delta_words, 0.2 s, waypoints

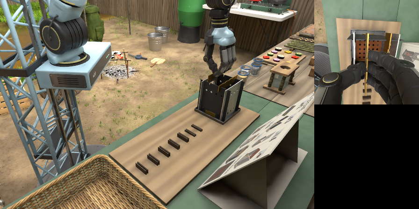R 254 403 876, 10 99 -10, 70 -14 -70, 0, tips 0 -11 175, 30 8 178, 0 9 178, -30 9 178. Camera 610, 0 55 84, 100 -1 0

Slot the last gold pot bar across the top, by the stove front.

R right 1 down 5 tipaway 1 cw 1t500525486i500486493m500484492r500487494
